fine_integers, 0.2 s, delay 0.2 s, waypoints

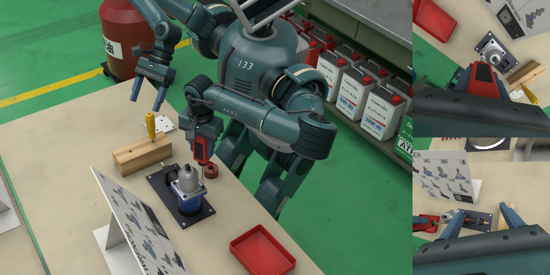R 397 -47 314, 57 26 -78, 35 -94 -6, 80. L 336 169 269, -3 -2 -100, 49 -87 0, 42. Base. Camera 808 954 1163, -39 -62 -68, -85 53 -1
39719,-4691,31419,-27689,-4617,-9547,7983,33628,16878,26882,30273,7901,-602,4189,0,0,0

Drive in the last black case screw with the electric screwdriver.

39739,-4705,31447,-27653,-4622,-9658,7983,33777,17009,26353,30279,7921,-576,2685,-57,-11,-1
